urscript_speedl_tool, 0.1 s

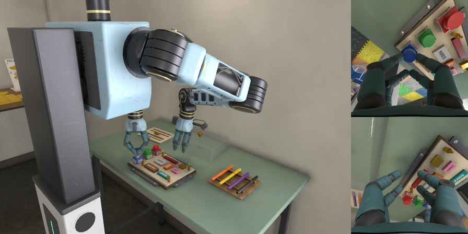R 22 480 944, -15 99 4, -27 0 -96, 30, tips 19 -23 131, 19 23 131, -19 23 131, -19 -23 131. L -157 479 903, 1 99 -14, 100 0 5, 20, tips 19 18 131, 19 -19 131, -19 -8 127, -19 7 127. Base. Camera 557, 0 35 94, 100 0 0

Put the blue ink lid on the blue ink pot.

speedl(in_tool([0.000, 0.000, 0.000, 0.00, 0.00, 0.00]), a=5) # right
rq_move(186) # right
set_thumb([0.000, 0.000, 0.000]) # right
set_index([0.000, 0.000, 0.000]) # right
set_middle([0.000, 0.000, 0.000]) # right
set_ring([0.000, 0.000, 0.000]) # right
speedl(in_tool([-0.003, -0.001, 0.009, 0.04, -0.02, 0.05]), a=5) # left
rq_move(242) # left
set_thumb([0.000, 0.000, 0.000]) # left
set_index([0.000, 0.000, 0.000]) # left
set_middle([0.000, 0.000, 0.000]) # left
set_ring([0.000, 0.000, 0.000]) # left
set_base([0.000, 0.000, 0.00])
